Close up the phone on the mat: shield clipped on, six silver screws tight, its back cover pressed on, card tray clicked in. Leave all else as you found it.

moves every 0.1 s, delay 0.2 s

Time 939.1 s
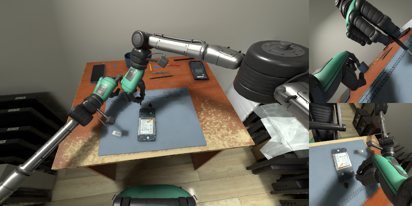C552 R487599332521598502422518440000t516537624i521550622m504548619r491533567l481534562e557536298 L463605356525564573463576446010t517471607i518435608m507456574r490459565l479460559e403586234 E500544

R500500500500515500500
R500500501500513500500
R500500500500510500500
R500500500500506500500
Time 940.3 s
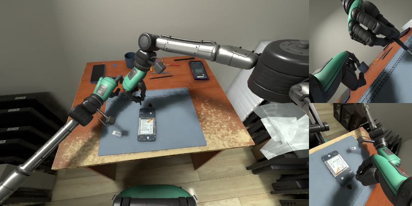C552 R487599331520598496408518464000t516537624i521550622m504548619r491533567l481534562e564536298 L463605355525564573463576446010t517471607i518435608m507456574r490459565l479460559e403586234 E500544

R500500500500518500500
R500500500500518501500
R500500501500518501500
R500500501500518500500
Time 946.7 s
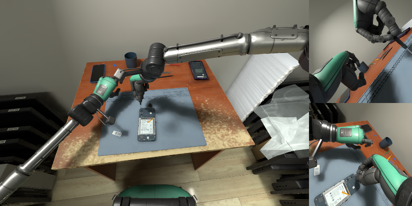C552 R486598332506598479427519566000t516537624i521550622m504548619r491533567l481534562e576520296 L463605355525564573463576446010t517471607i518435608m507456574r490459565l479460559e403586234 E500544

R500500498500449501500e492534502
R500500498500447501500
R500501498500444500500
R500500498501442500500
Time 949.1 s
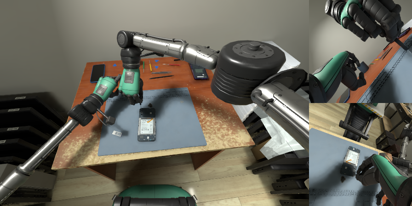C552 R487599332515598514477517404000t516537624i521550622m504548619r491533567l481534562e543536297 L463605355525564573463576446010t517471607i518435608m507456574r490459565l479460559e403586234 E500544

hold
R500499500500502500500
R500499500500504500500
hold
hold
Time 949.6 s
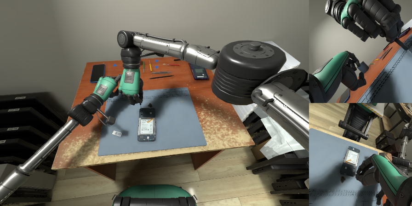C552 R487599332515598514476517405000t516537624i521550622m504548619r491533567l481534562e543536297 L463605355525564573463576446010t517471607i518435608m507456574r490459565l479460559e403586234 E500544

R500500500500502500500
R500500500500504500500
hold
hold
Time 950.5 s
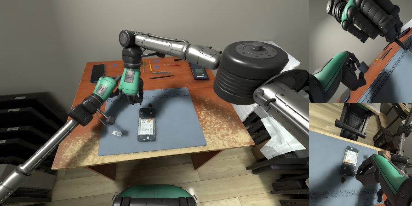C552 R487599332516598513471517406000t516537624i521550622m504548619r491533567l481534562e544536297 L463605355525564573463576446010t517471607i518435608m507456574r490459565l479460559e403586234 E500544

hold
hold
R500501500500501500500
R500501500500504500500
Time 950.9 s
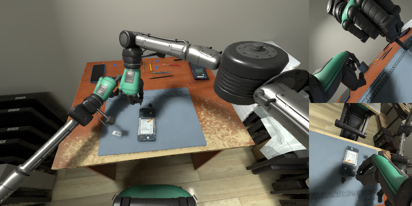C552 R487599332516598513471517406000t516537624i521550622m504548619r491533567l481534562e544536297 L463605355525564573463576446010t517471607i518435608m507456574r490459565l479460559e403586234 E500544

R500500500500507500500
R500500500500511500500
R499501500500514500500
R500501500500516500500
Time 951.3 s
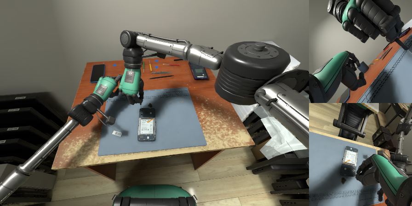C552 R487599332517598512465517408000t516537624i521550622m504548619r491533567l481534562e546536297 L463605355525564573463576446010t517471607i518435608m507456574r490459565l479460559e403586234 E500544

R499500501500516500500
R500500501500516500500
R499500500500516500500e512498501
R500500500500516500500
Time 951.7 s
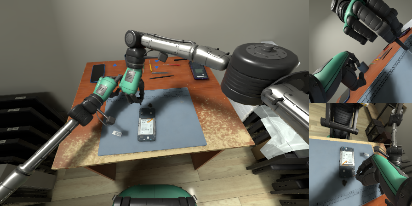C552 R487599332519598508446518418000t516537624i521550622m504548619r491533567l481534562e551537298 L463605355525564573463576446010t517471607i518435608m507456574r490459565l479460559e403586234 E500544

R500500501500515500500
R500500501500515500500
R499500500500515500500
R500500500500516500500
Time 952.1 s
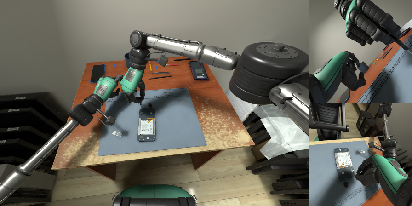C552 R487600332521598504429518431000t516537624i521550622m504548619r491533567l481534562e556537298 L463605356525564573463576446010t517471607i518435608m507456574r490459565l479460559e403586234 E500544

R500500500500515500500
R500500501500513500500
R500500500500510500500
R500500500500506500500
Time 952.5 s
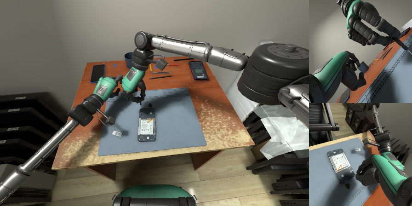C552 R487599332521598500417518448000t516537624i521550622m504548619r491533567l481534562e560537298 L463605356525564573463576446010t517471607i518435608m507456574r490459565l479460559e403586234 E500544

Re503497500
hold
hold
hold
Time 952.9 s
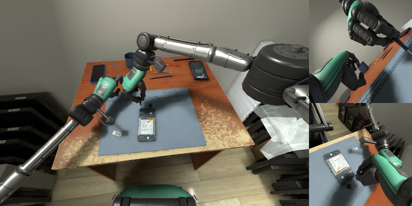C552 R487599332521598498413518454000t516537624i521550622m504548619r491533567l481534562e562537298 L463605355525564573463576446010t517471607i518435608m507456574r490459565l479460559e403586234 E500544

R500500500500504500500
R500500500500509500500
R500500500500514500500
R500500501500517500500
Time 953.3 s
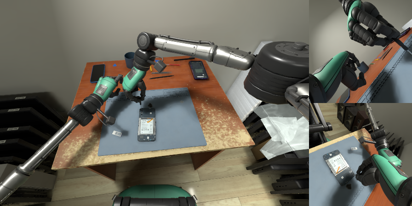C552 R487599331521598497411518459000t516537624i521550622m504548619r491533567l481534562e563536298 L463605355525564573463576446010t517471607i518435608m507456574r490459565l479460559e403586234 E500544

R500500501500518500500
R500500501500518500500e513495499
R500500500500518500500
R500500500500518500500
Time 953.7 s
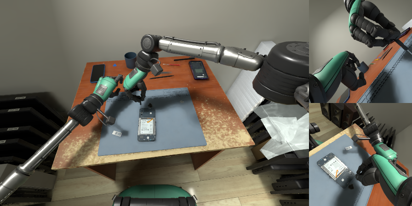C552 R487599332520598492403518482000t516537624i521550622m504548619r491533567l481534562e568536297 L463605355525564573463576446010t517471607i518435608m507456574r490459565l479460559e403586234 E500544

R501500501500519500500
R500500501500519500500
R500500501500518500500
R500500500500518500500e508491498
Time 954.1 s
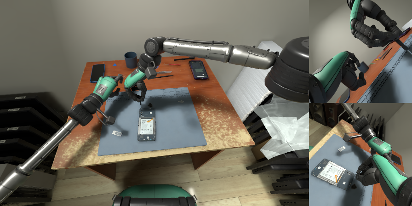C553 R487599332517598487402518508000t516537624i521550622m504548619r491533567l481534562e573533296 L463604355525564573463576446010t517471607i518435608m507456574r490459565l479460559e403586234 E500544

R501500500500518500500
R500500500500518500500
R500500500500518500500
R500500501500518500500
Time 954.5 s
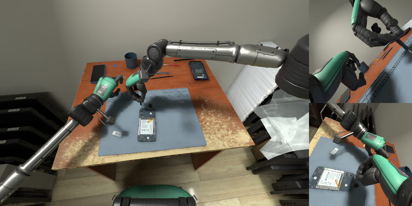C552 R486600332514598483407518532000t516537624i521550622m504548619r491533567l481534562e575531296 L463605356525564573463576446010t517471607i518435608m507456574r490459565l479460559e403586234 E500544

R501500501500518500500e505489499
R500500500500518500500
R501500500500519500500
R500500500500518500500
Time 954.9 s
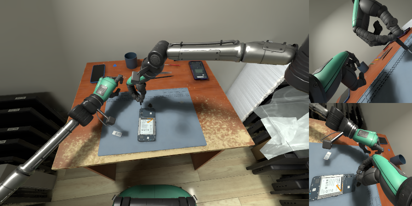C552 R486600332509598480418518554000t516537624i521550622m504548619r491533567l481534562e577527296 L463605355525564573463576446010t517471607i518435608m507456574r490459565l479460559e403586234 E500544

R500500500500516500500
R500500500500512500500
R500499500500507500500
hold
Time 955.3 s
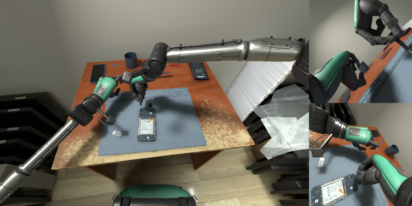C552 R486600332504598479433518572000t516537624i521550622m504548619r491533567l481534562e577525295 L463605355525564573463576446010t517471607i518435608m507456574r490459565l479460559e403586234 E500544

hold
R500500500
hold
hold
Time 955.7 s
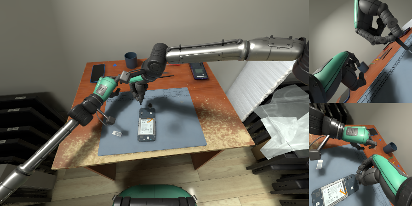C552 R486599332504598479433518572000t516537624i521550622m504548619r491533567l481534562e577524295 L463605355525564573463576446010t517471607i518435608m507456574r490459565l479460559e403586234 E500544

hold
hold
hold
hold
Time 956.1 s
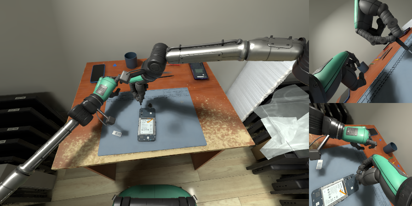C552 R486600332504598479433518572000t516537624i521550622m504548619r491533567l481534562e577524295 L463605355525564573463576446010t517471607i518435608m507456574r490459565l479460559e403586234 E500544

hold
hold
R500498500500501500500
R500497500
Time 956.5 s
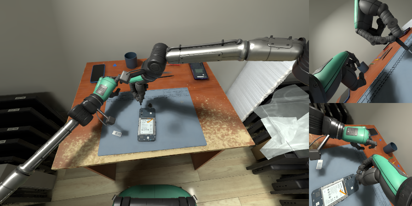C552 R486600332504598479433518572000t516537624i521550622m504548619r491533567l481534562e577524295 L463605355525564573463576446010t517471607i518435608m507456574r490459565l479460559e403586234 E500544

R500497500500498500500
R500497499500492500500e499498500
R500498499500482500500
R499499499500473500500
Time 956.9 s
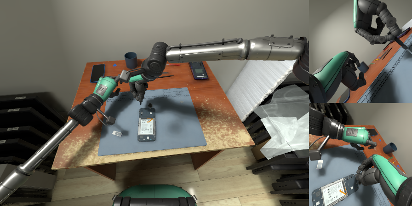C552 R486598332505598479429518568000t516537624i521550622m504548619r491533567l481534562e577524295 L463605356525564573463576446010t517471607i518435608m507456574r490459565l479460559e403586234 E500544

R499501499500462500500
R499500499500454500500
R500499499500449500500
R500499498500448501500e475515505
